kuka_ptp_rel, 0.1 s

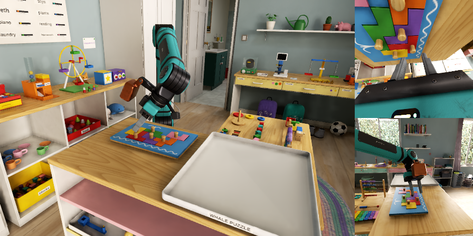R joints -118 13 94 -35 86 114, -139 661 70, 58 12 -81, -20 98 1, 40. Base. Camera -542 1312 400, 33 -87 -37, -93 -37 2

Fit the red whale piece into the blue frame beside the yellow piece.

PTP_REL {A1 -1.04, A2 0.28, A3 -1.89, A4 0.23, A5 1.91, A6 -0.10}
